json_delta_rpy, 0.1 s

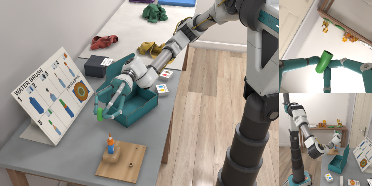R 548 -89 275, 58 81 -4, -81 58 -4, 13, tips 0 -19 199, 5 8 197, -5 8 196. Base. Camera 601 629 893, -20 -78 -60, -97 25 0

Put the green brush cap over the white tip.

{"arm": {"position": {"x": -3.0, "y": -5.6, "z": -15.4}, "rotation": {"roll": 1.6, "pitch": 0.0, "yaw": -3.2}, "grip": 0.00}}
